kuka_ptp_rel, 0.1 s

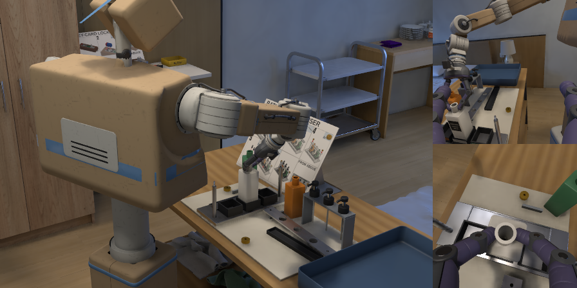R joints 73 13 -86 47 -52 19 131, 522 -54 998, 10 64 -76, 99 -13 1, 17, tips 0 -17 145, 0 17 146. L joints 44 49 -45 86 -63 53 114, 365 154 1161, -13 -99 -7, -99 14 -7, 126, tips 0 75 146, 0 -74 147. Torso joints 652. Base. Camera -965 -979 1784, 75 54 -37, 58 -81 0

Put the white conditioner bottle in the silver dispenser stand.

R: PTP_REL {A1 -0.22, A2 -0.14, A3 -0.14, A4 -0.40, A5 0.21, A6 0.14, A7 -0.24}
R: GRIP(2.2)
